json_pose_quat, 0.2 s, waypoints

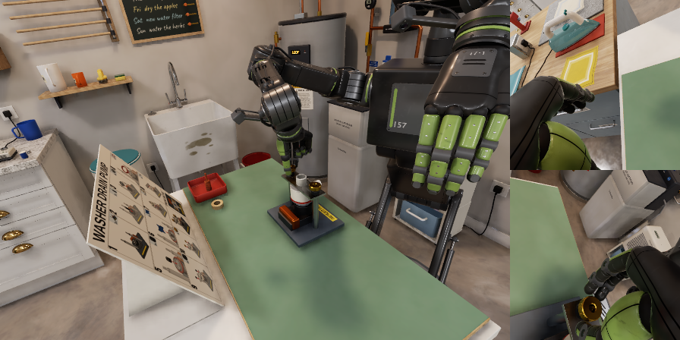R 418 -219 155, 1 1 -100, -93 -38 -1, 30, tips 15 24 124, 24 69 126, 7 69 126, -10 40 66, -21 39 59. L 526 96 304, 0 0 -100, -100 0 0, 96, tips 15 12 123, 21 -106 124, 4 -106 125, -13 -107 122, -28 -104 102. Base. Camera 911 131 496, -62 -61 -49, -64 76 -12
{"right": {"position": [0.418, -0.219, 0.155], "rotation": [0.007, -0.829, 0.559, 0.000], "gripper": 0.030, "thumb": [0.015, 0.024, 0.124], "index": [0.024, 0.069, 0.126], "middle": [0.007, 0.069, 0.126], "ring": [-0.010, 0.040, 0.066], "little": [-0.021, 0.039, 0.059]}, "left": {"position": [0.526, 0.096, 0.304], "rotation": [0.001, 0.707, -0.707, -0.001], "gripper": 0.096, "thumb": [0.015, 0.012, 0.123], "index": [0.021, -0.106, 0.124], "middle": [0.004, -0.106, 0.125], "ring": [-0.013, -0.107, 0.122], "little": [-0.028, -0.104, 0.102]}, "base": [0.000, 0.000, 0.000]}

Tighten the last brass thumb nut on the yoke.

{"right": {"position": [0.419, -0.221, 0.155], "rotation": [0.008, -0.829, 0.560, -0.001], "gripper": 0.023, "thumb": [0.015, 0.029, 0.124], "index": [0.024, 0.063, 0.126], "middle": [0.007, 0.064, 0.126], "little": [-0.022, 0.039, 0.059]}, "left": {"position": [0.527, 0.094, 0.304], "rotation": [0.000, 0.707, -0.707, -0.001]}}
